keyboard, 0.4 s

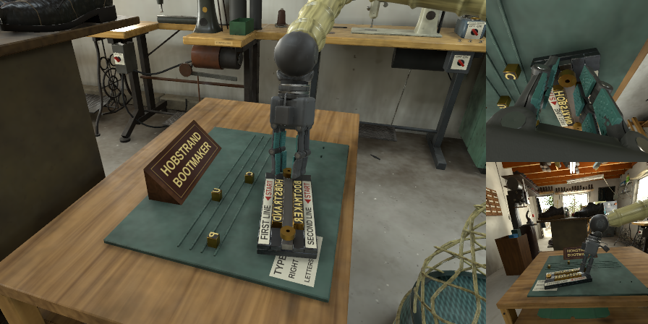R 97 372 619, -4 96 -29, 84 -13 -53, 34. Base. Camera 432, 0 50 86, 100 0 0

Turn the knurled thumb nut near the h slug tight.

> i2 q42 j13
